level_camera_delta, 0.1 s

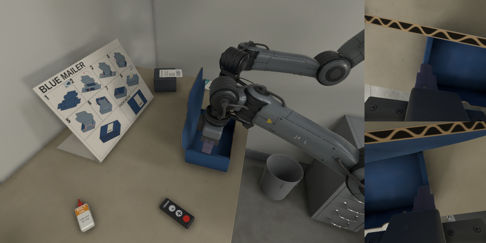R 152 494 642, -10 99 6, 29 -3 96, 0. L 86 492 436, -10 99 2, 29 1 96, 0. Base. Camera 582, 1 66 75, 100 -2 0

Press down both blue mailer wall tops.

R500500500500500500501 L500500500500500500501 B500500500
